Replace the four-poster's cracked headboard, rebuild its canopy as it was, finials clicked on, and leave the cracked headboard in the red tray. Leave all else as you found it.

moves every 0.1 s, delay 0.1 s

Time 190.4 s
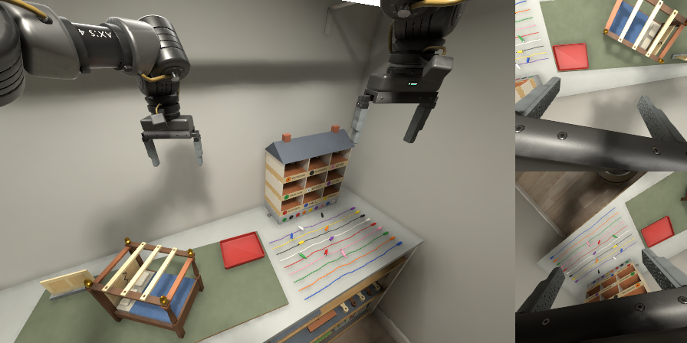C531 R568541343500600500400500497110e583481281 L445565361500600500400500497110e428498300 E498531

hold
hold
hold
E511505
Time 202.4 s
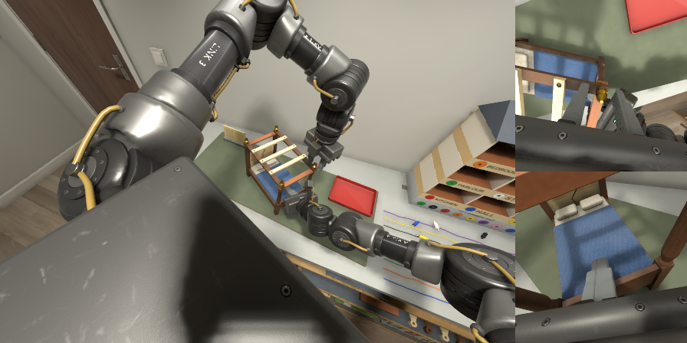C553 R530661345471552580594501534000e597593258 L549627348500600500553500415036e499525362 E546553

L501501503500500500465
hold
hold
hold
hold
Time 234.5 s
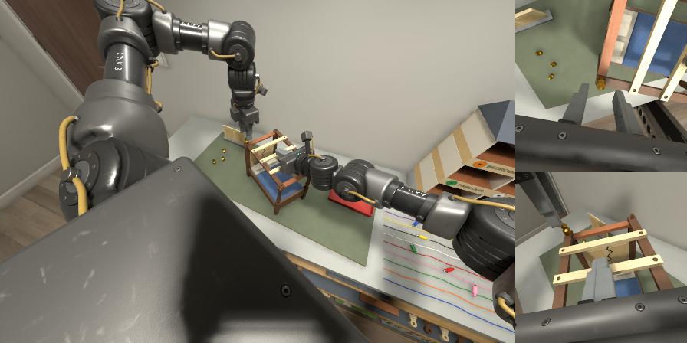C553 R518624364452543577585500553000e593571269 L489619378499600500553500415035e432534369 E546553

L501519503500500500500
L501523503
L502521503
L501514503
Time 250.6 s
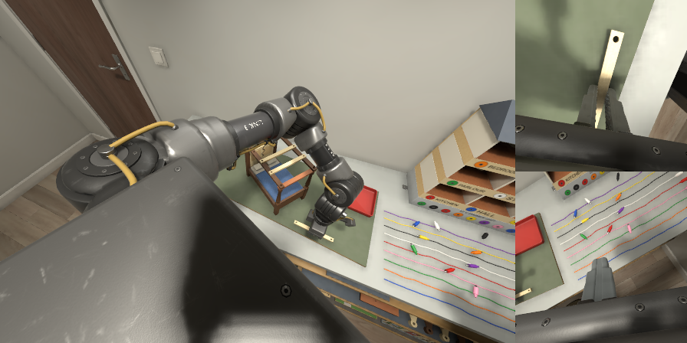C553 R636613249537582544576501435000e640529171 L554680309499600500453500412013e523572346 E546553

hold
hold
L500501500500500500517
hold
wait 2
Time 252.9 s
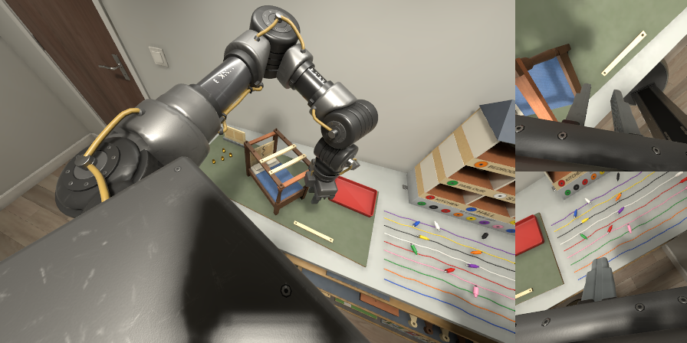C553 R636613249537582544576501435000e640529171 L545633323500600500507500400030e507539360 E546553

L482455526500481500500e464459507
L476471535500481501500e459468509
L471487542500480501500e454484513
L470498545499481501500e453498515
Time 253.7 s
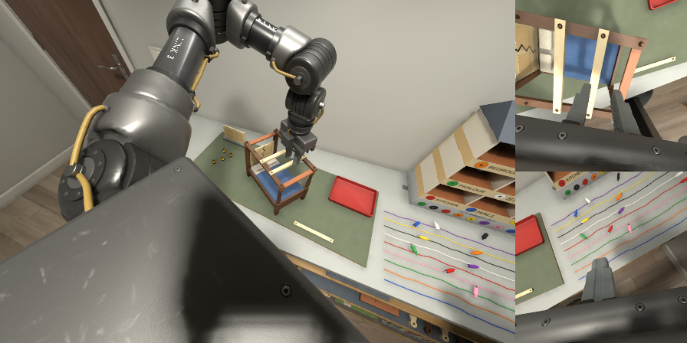C553 R636613249537582544576501435000e641529170 L528618348500600500551500414030e477525368 E546553

L498506503
hold
hold
hold
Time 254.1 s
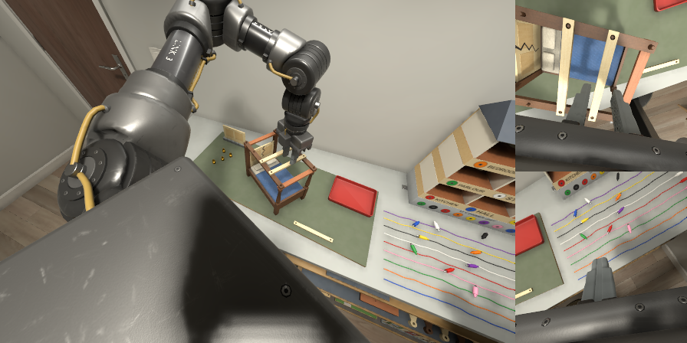C553 R636613249537582544576501435000e640529171 L526620350500600500552500415030e474527369 E546553

L500500500
hold
L500504500
L500512500501500500500
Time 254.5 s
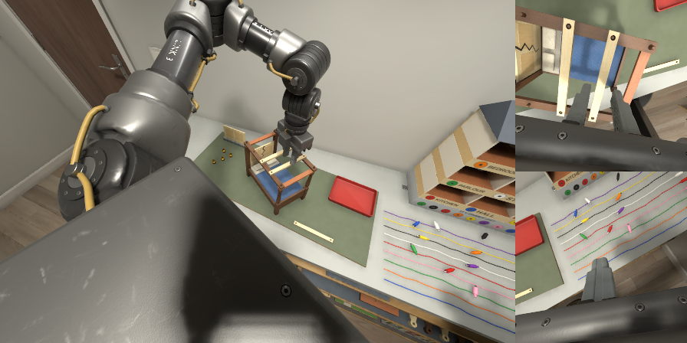C553 R636613249537582544576501435000e640529171 L527620350500600500552500415030e474527369 E546553

L500518500
L500520500
L500515500
hold
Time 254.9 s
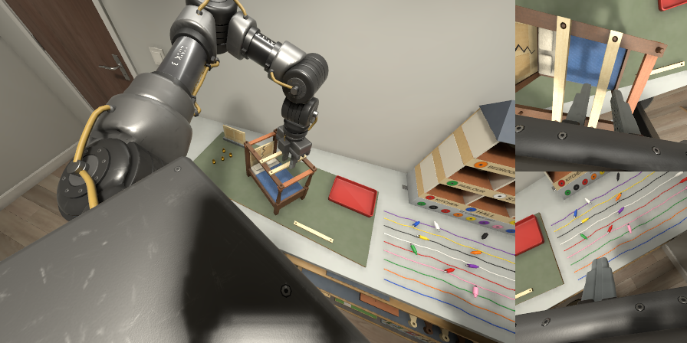C553 R636613249537582544576501435000e640529171 L527627350500600500552500415030e476531370 E546553

hold
hold
L500500500500500500470
hold
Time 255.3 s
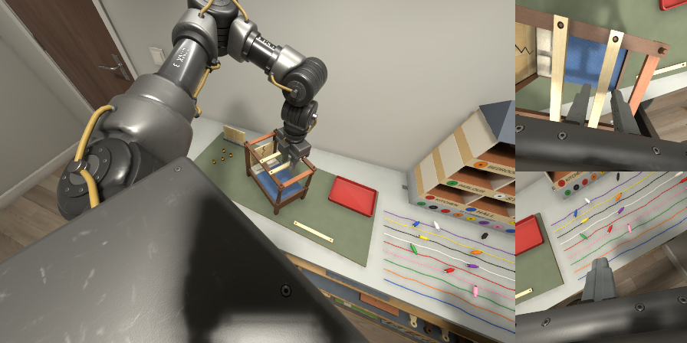C553 R636613249537582544576501435000e640529171 L527628350500600501552501415030e476532370 E546553

hold
hold
hold
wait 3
L499490500
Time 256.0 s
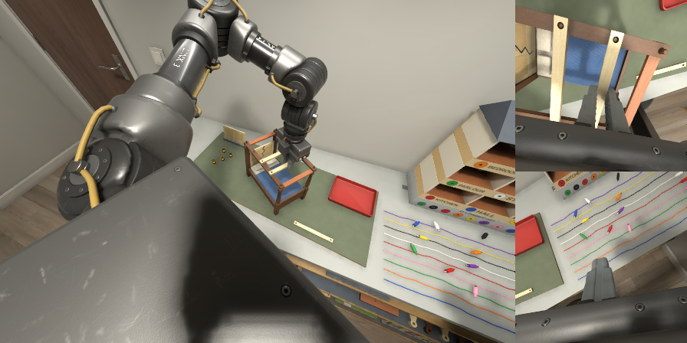C553 R636613249537582544576501435000e640529171 L527628350500600501552500415013e476532370 E546553

L501482498500501500500
L511478489500506500500
L522483478500512501500e528484489
L534490468500518501500e543487485
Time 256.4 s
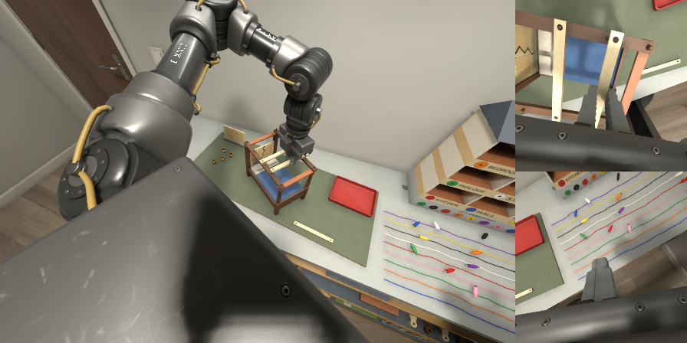C553 R636613249537582544576501435000e641529171 L529622347500600500548500412013e477529369 E546553

L540499464500520500500e550494482
L543508463500521500500
L542517467500521499500
L539528473500521500500
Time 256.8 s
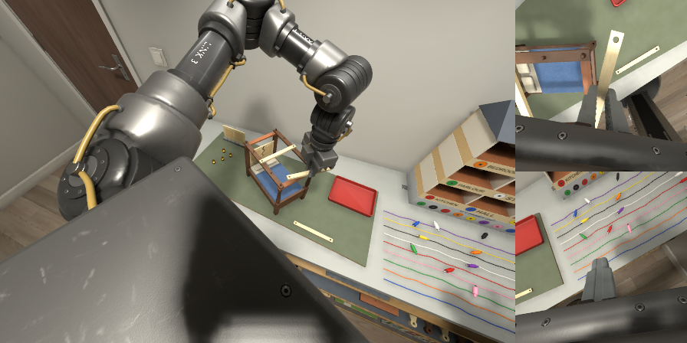C553 R636613249537582544576501435000e640529171 L544622334499600501523501403013e494526363 E546553

L536537481500521499500
L532545488499521499500
L528549494500521499500
L524552498500520500500e527533485
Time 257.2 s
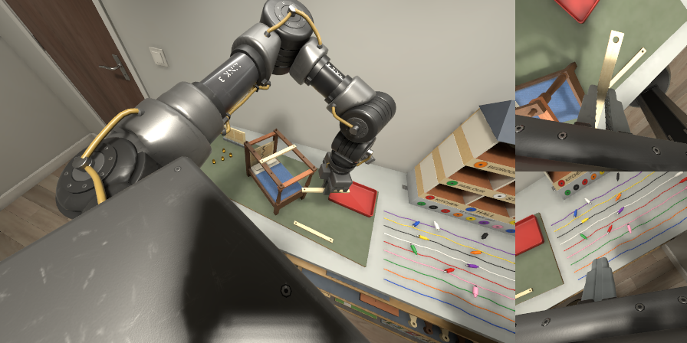C553 R636613249537582544576501435000e640529171 L558637327500600500495500400013e512535356 E546553

L523553500500521499500
L522552501500521499500
L522552501500520499500
L521554501501517499500
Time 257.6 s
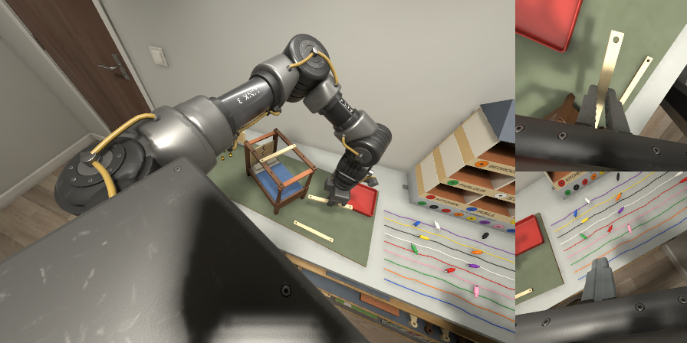C553 R636612249537582544576501435000e640529171 L567656327500600500468500405013e522548350 E546553

L519554501501514499500
L514547501500509499500e510540483
L508538501e504537488
R499500500 L502526502
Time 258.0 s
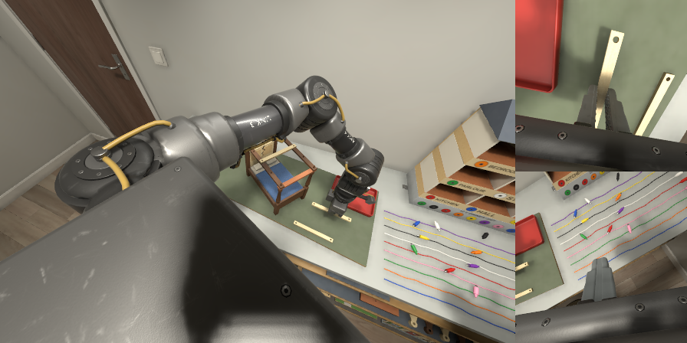C553 R636613249537582544576501435000e640529171 L574676326500600500452500412013e529564342 E546553

L499516502501499500500
L500506501
L500502500
L500500500500500500500
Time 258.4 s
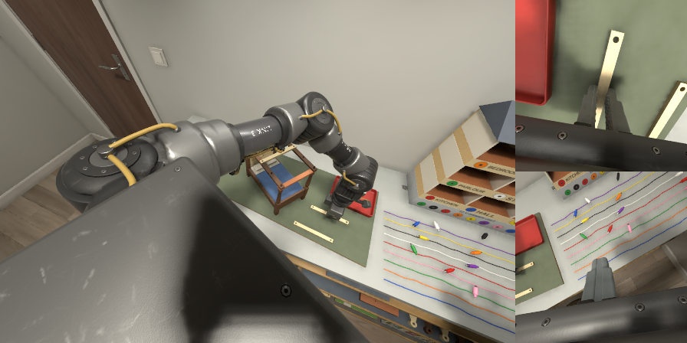C553 R636613249537582544576501435000e640529171 L574682327500600501453501412013e529572339 E546553

hold
hold
L500500501500500500517
hold
L500500500
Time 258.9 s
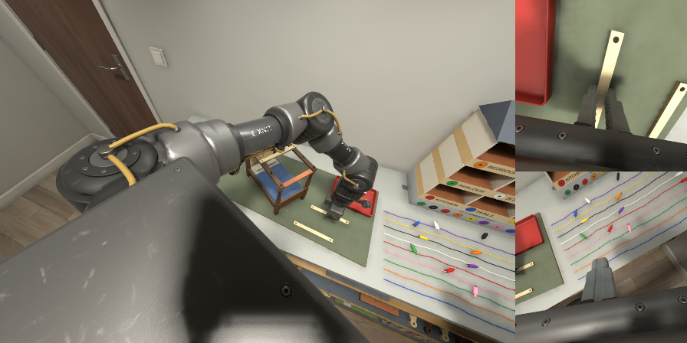C553 R636613249537582544576501435000e640529171 L574682327500600501453501412017e529572340 E546553

hold
hold
hold
L499492500
L499482500500499500500
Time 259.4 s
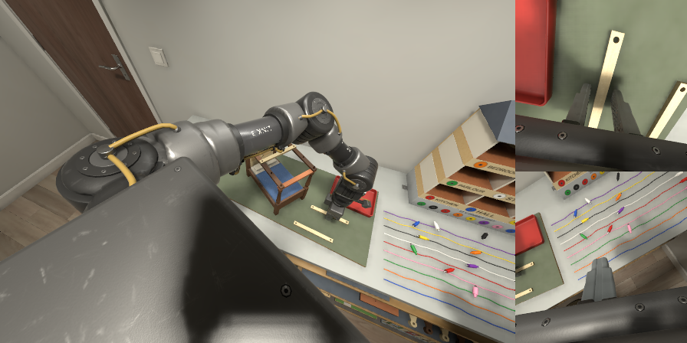C553 R636613249537582544576501435000e640529171 L574682327500600501453501412030e529572340 E546553

L497469502500495500500
L493459504500490500500
L488450508500485500500
L485445510500483500500
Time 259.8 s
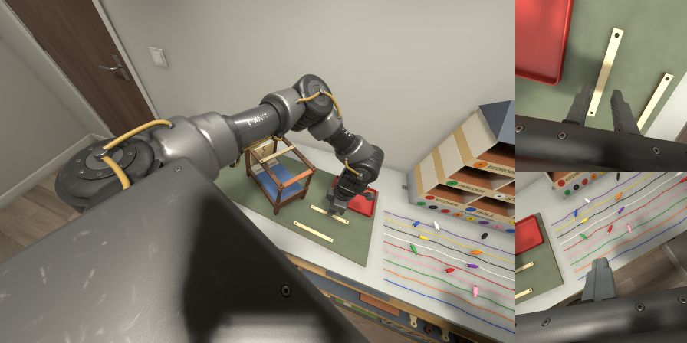C553 R636613249537582544576501435000e640529171 L572669328500600501460501408030e527564344 E546553

L483444511499482500500
L483444511499482501500
L483443511500482501500
L482443511500483501500
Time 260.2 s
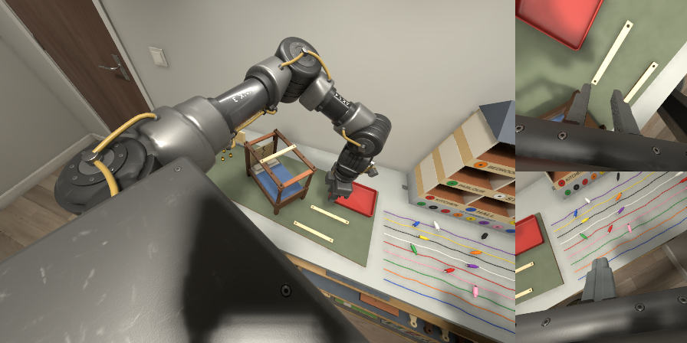C553 R636613249537582544576501435000e640529171 L566648332500600500483501401030e519550353 E546553

L479445513500483500500
L475448516500482500500e467462515
L467456521500482501500e463462514
L461464525499482501500e457464514
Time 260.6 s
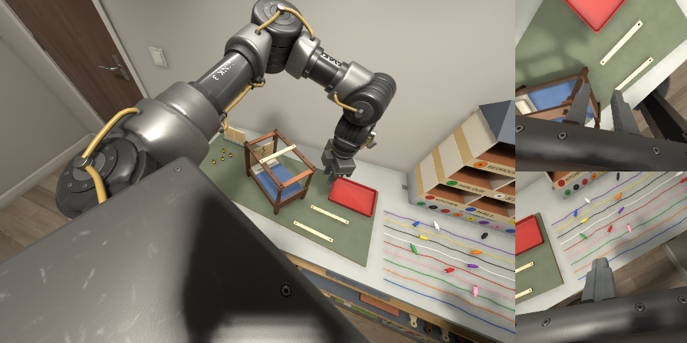C553 R636613249537582544576501435000e640529171 L558627337501600501507501400030e508536359 E546553

L454477529499482501500e451477517
L452487531500482500500e448489518
L449495533500482501500
L450498533500483500500
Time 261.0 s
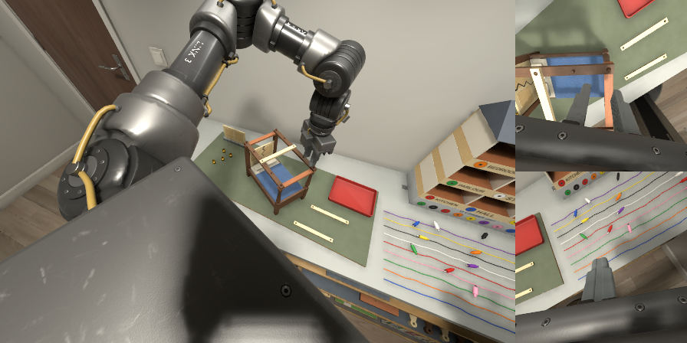C553 R636613249537582544576501435000e640529171 L543619347500600501528501404030e489526365 E546553

L453500531500484500500
L458500527500486500500
L469501519500490501500
L481502511500494501500
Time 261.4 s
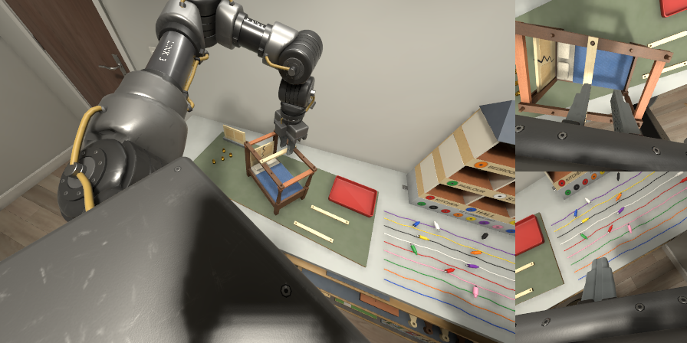C553 R636613249537582544576501435000e640529171 L525618359500600501548500412030e469528370 E546553

L491504506
L496506503
L499505501
hold
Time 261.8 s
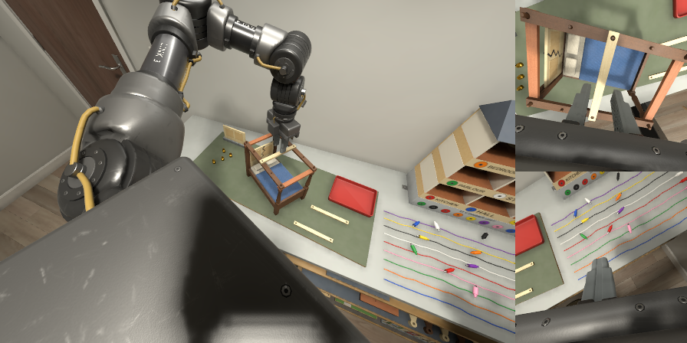C553 R636613249537582544576501435000e640529171 L519620362499600500552501415030e463529371 E546553

hold
L500500500
hold
L500504500
L500512500e502504501
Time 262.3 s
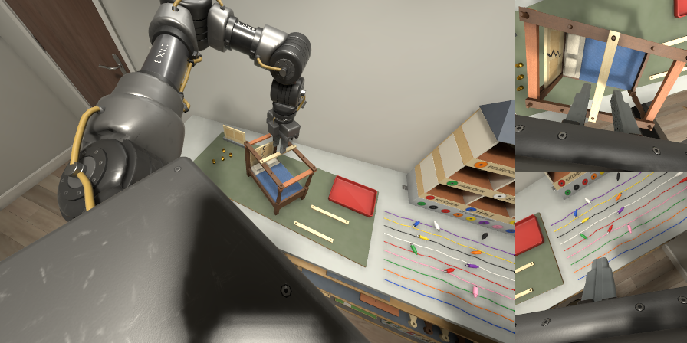C553 R636613249537582544576501435000e640529171 L519620362499600501552501415030e463530371 E546553

L500518500499500500500e503508502
L500519500e503510502
L500514500e501508502
L500508500
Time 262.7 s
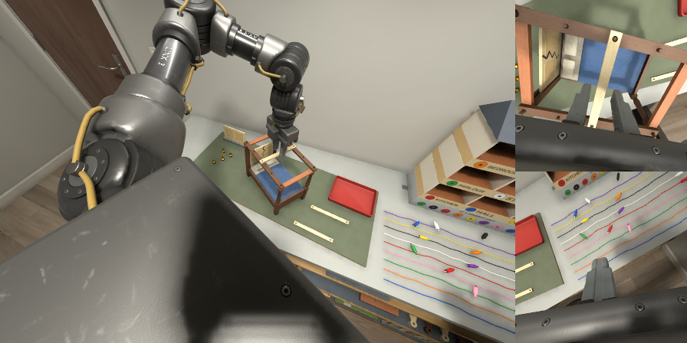C553 R636613249537582544576501435000e640529171 L519626362499600500552500415030e464532372 E546553

hold
hold
L500499499500500499470
hold
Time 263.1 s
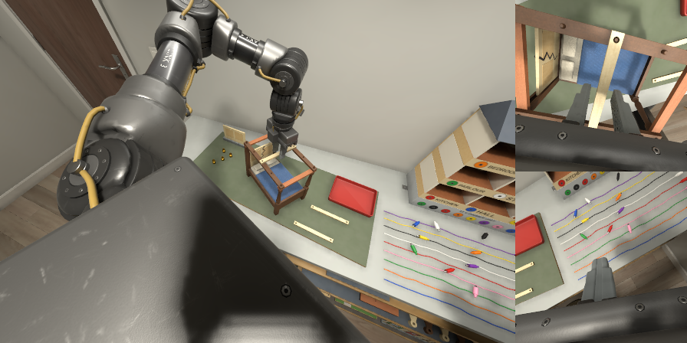C553 R636613249537582544576501435000e640529171 L519628362499600500552500415030e465533372 E546553

hold
hold
hold
hold
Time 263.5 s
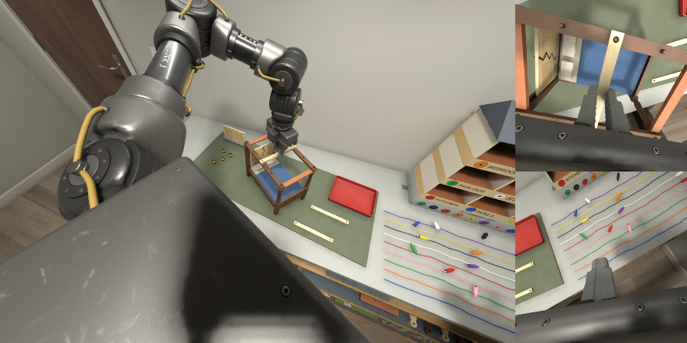C553 R636613249537582544576501435000e640529171 L519628362500600500552500415013e464533372 E546553

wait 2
L500491500
L501482498500501500500
L511479489500506500500
L523482477500511500500
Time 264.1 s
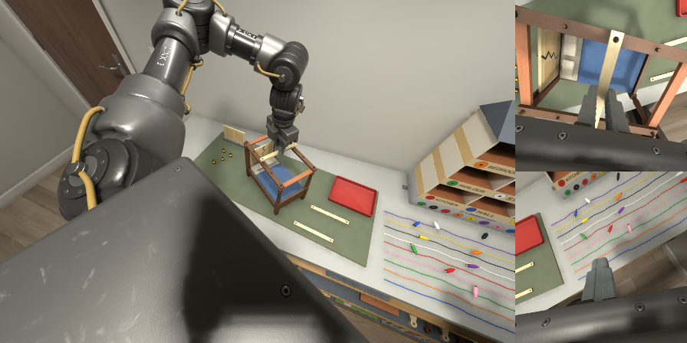C553 R636613249537582544576501435000e640529171 L519625362500600500552499415013e464532372 E546553

L534490466500516501500
L540495461500518501500e550490489
L542500458500519500500e553493486
L542500457500519500500
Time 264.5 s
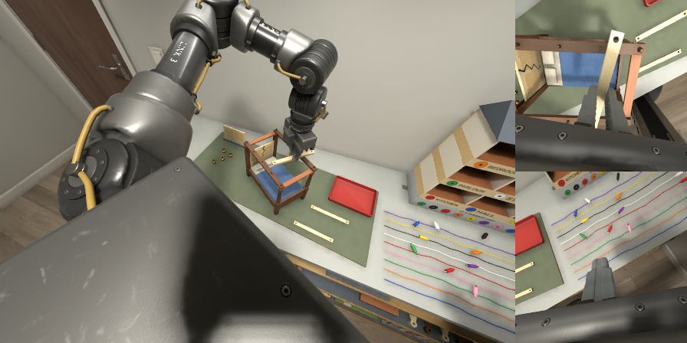C553 R636613249537582544576501435000e640529171 L532620349499600500532500405013e477528369 E546553

L541501457500518500500
L540503459500518500500
L534519466500518499500
L527537473500519499500
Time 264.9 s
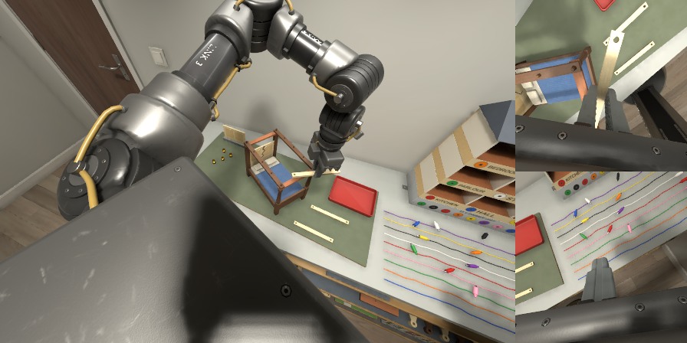C553 R636613249537582544576501435000e640529171 L548621333499600500508500400013e498527362 E546553

L519551481499518500500e532533489
L515555487499518500500
L512556489500518499500
L511556489500518499500
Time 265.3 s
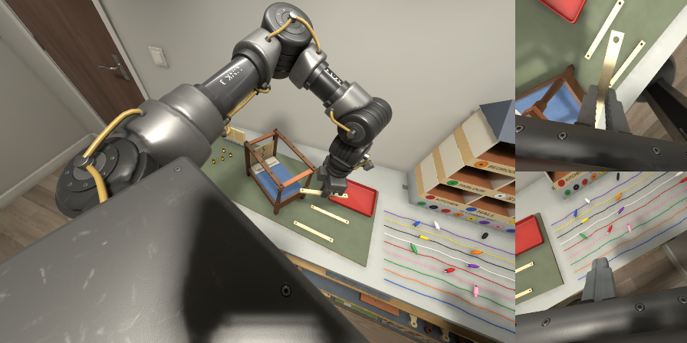C553 R636613249537582544576501435000e640529171 L556640326499600499484499401013e512538356 E546553

L511556488500519499500
L511556489500518499500
L511556490501515499500
L509556491500512499500
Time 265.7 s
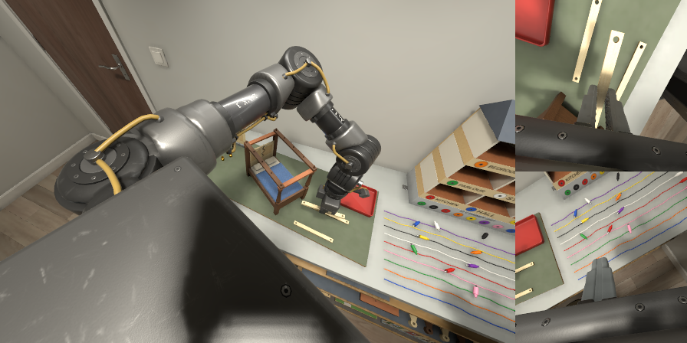C553 R636613249537582544576501435000e640529171 L560662321499600500460499408013e520554352 E546553

L506548493e507540487
L503537496e502534491
L501524499e499523495
L500514500e499514497
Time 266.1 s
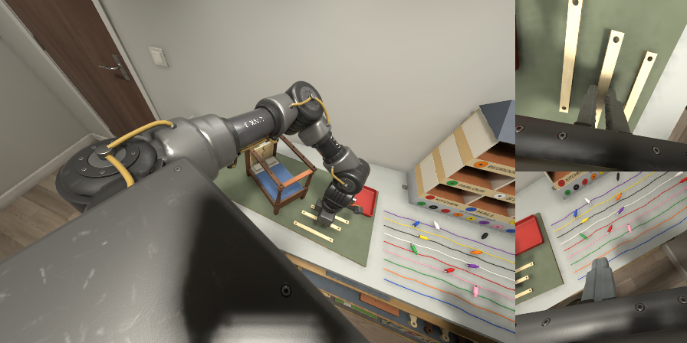C553 R636613249537582544576501435000e640529171 L562679319500600500453499412013e524569346 E546553

L500506500
hold
hold
L500501500500500500517
hold
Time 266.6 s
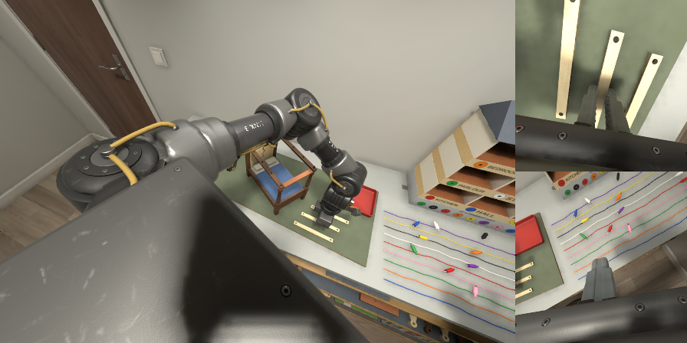C553 R636613249537582544576501435000e640529171 L563682319500600500453500412013e523573346 E546553

hold
hold
hold
hold
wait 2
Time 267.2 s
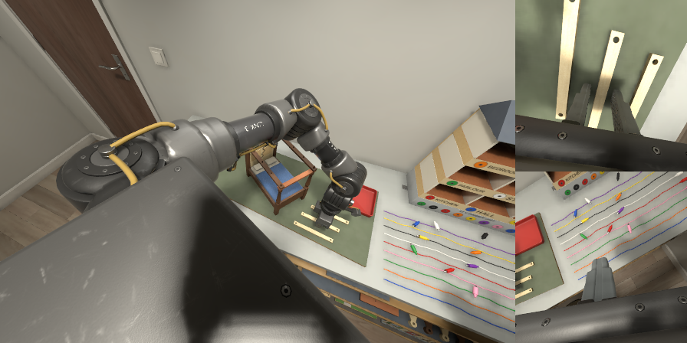C553 R636613249537582544576501435000e640529171 L563682319500600500453500412030e523573345 E546553

L500491500
L499481501500501500503
L497468505500503500500
L494458510500506500500
L491449517500508500500
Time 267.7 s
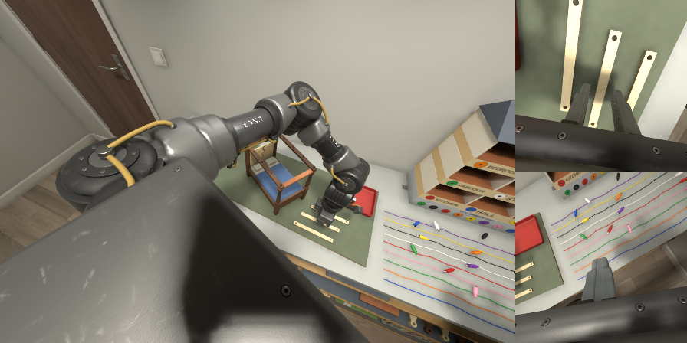C553 R636613249537582544576501435000e640529171 L562676319500600500451500413033e523568347 E546553

L488445521500510500500
L487443524500510500500
L486443524500510501500
L487443524500510501500
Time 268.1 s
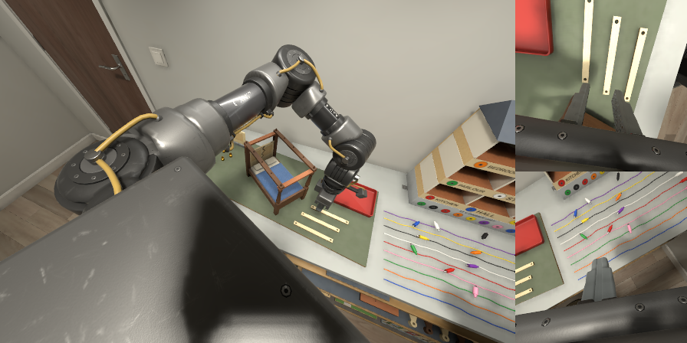C553 R636613249537582544576501435000e640529171 L559658326501600500443500418033e516552355 E546553

L487443523500510501500e475453510
L487442525500510500500e472452508
L485445526500510500500
L482453532500510500500
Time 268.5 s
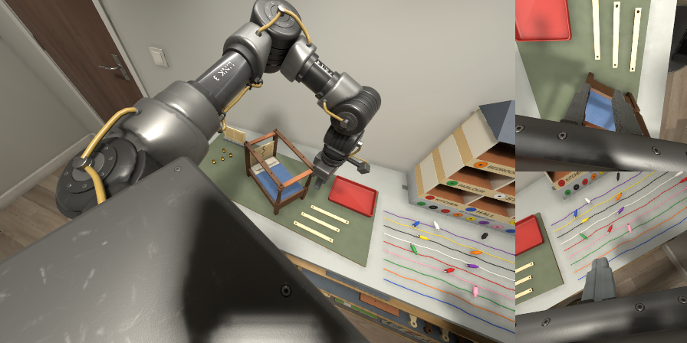C553 R636613249537582544576501435000e640529171 L553633336500600500431500428033e505533360 E546553

L479462539500510501500
L475480547500510501500
L472496552500510501500
L472506552500509500500
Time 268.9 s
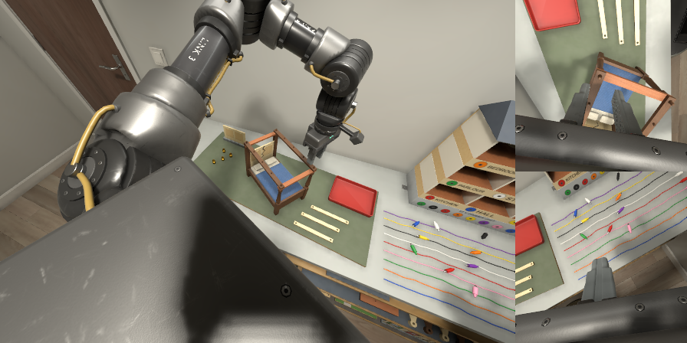C553 R636613249537582544576501435000e640529171 L546618350500600500422500438033e491523364 E546553

L474507548500508500500
L481505535500506500500
L487504523501504500500
L494505511
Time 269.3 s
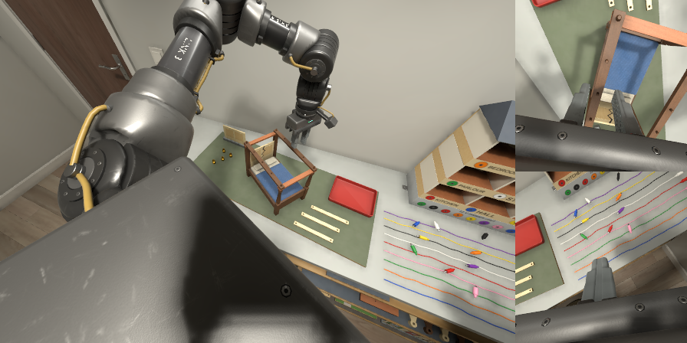C553 R636613249537582544576501435000e640529171 L536620368500600499415500447033e480525367 E546553

L498507505
L500506501
hold
hold
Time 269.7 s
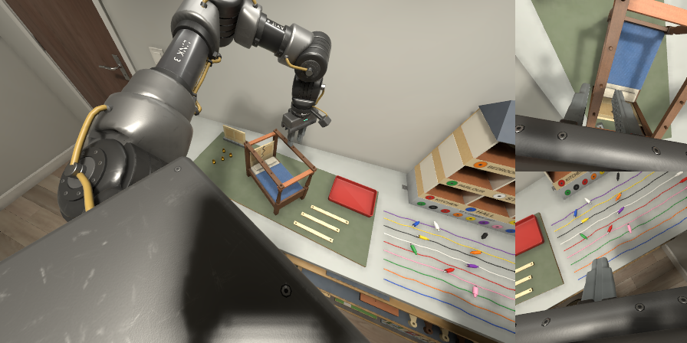C553 R636613249537582544576501435000e640529171 L534622371500600500414500448033e478526369 E546553

hold
L499507500
L499515500
L499520500
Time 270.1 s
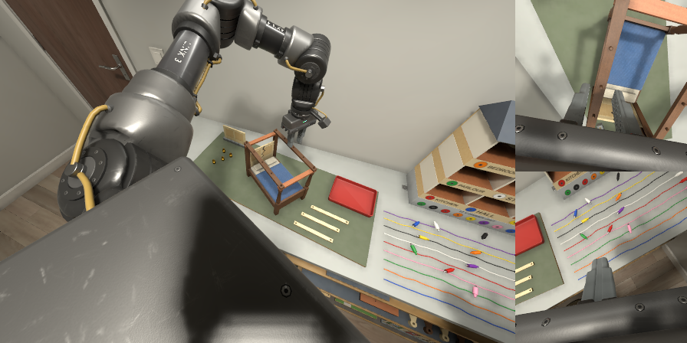C553 R636613249537582544576501435000e640529171 L534624371500600500415500448033e478527369 E546553

L500517500499500500500
L500511500
hold
hold
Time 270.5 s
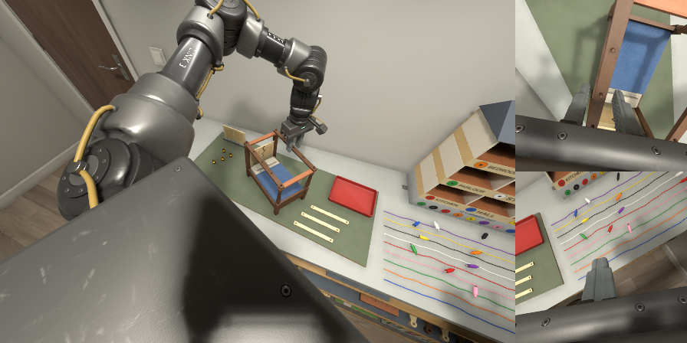C553 R636613249537582544576501435000e640529171 L534630371500600499415500448033e479531369 E546553

L500500500500500500467
L500500500
hold
hold
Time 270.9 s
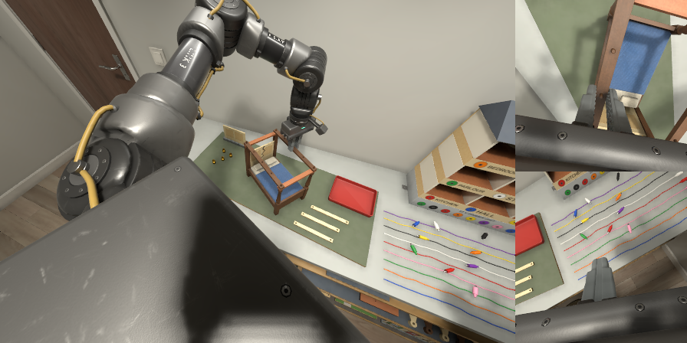C553 R636613249537582544576501435000e640529171 L534630372500600499414500448016e480531370 E546553

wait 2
L500495500
L500490500
L500483500
L497480499500499500500
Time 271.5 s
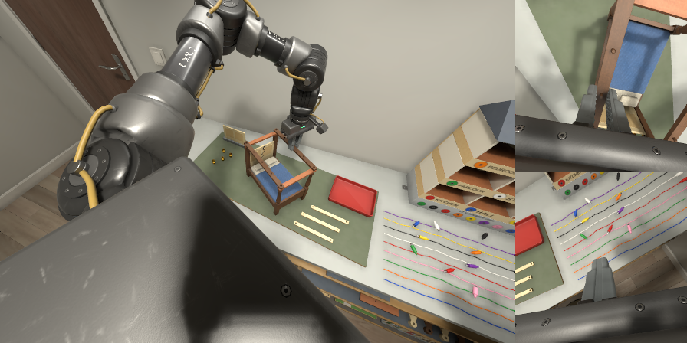C553 R636613249537582544576501435000e640529171 L534628371500600499415500448015e479530369 E546553

L484480498500497500500
L467483497500495500500
L451490497500493500500
L442496496500492500500
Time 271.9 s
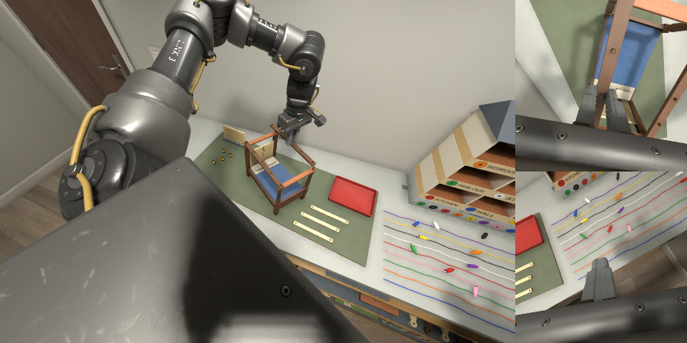C553 R636613249537582544576501435000e640529171 L530622371500600500416500446015e472526370 E546553

L438500496500492501500
L439500495500492501500
L440500495500492501500
L440501495500491500500e437511491
